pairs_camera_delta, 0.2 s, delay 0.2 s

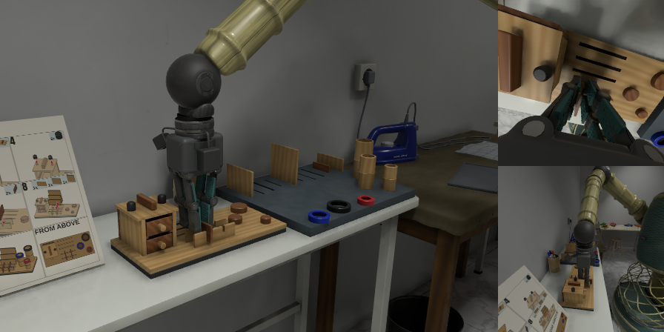R -90 89 843, -1 96 27, 76 -17 62, 13. Camera 377, 2 -96 -28

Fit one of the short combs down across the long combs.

position x=+0 y=-9 z=-2 grip=+1
